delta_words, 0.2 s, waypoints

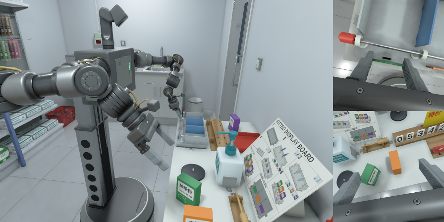R 6 316 453, 69 72 -12, -17 0 -99, 110. L 112 560 1285, 45 89 -5, -12 0 -99, 55. Base. Camera 607, 0 38 93, 100 -1 0

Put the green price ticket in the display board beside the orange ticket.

R right 0 L right 5 down 8 near 1 tipaway 0 close 6 B500500500
